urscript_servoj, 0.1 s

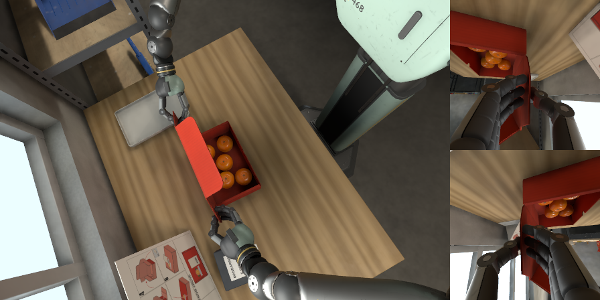R joints 81 57 -113 91 -14 23 -31, 603 -187 960, 29 74 -61, -94 33 -4, 0, tips 0 -10 144, 23 5 145, 0 6 146, -23 7 147. L joints 77 49 -106 80 -23 32 -40, 626 157 960, 17 -78 -61, 98 17 6, 3, tips 0 13 145, 23 -6 147, 0 -8 146, -23 -8 146. Torso joints 838. Base. Camera 546 216 1716, -4 -29 -96, -88 47 -11
servoj([1.4065, 0.9972, -1.9753, 1.5874, -0.2447, 0.4078, -0.5448]) # right
rq_move(255) # right
set_thumb([0.000, -0.010, 0.144]) # right
set_index([0.023, 0.005, 0.145]) # right
set_middle([0.000, 0.006, 0.146]) # right
set_ring([-0.023, 0.007, 0.147]) # right
servoj([1.3471, 0.8572, -1.8442, 1.3941, -0.4035, 0.5611, -0.6943]) # left
rq_move(249) # left
set_thumb([0.000, 0.013, 0.145]) # left
set_index([0.023, -0.006, 0.147]) # left
set_middle([0.000, -0.008, 0.146]) # left
set_ring([-0.023, -0.008, 0.146]) # left
set_torso([0.838])
set_base([0.000, 0.000, 0.0000])

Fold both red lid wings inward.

servoj([1.3230, 1.0825, -1.9230, 1.7958, -0.1508, 0.0702, -0.4036]) # right
rq_move(254) # right
set_thumb([0.000, 0.005, 0.138]) # right
set_index([0.023, 0.000, 0.143]) # right
set_middle([0.000, -0.004, 0.142]) # right
set_ring([-0.023, -0.002, 0.143]) # right
servoj([1.2404, 0.9796, -1.7536, 1.6412, -0.2950, 0.2270, -0.5234]) # left
rq_move(255) # left
set_thumb([0.000, 0.010, 0.144]) # left
set_index([0.023, -0.005, 0.146]) # left
set_middle([0.000, -0.005, 0.146]) # left
set_ring([-0.023, -0.005, 0.146]) # left
set_base([0.000, 0.000, 0.0002])
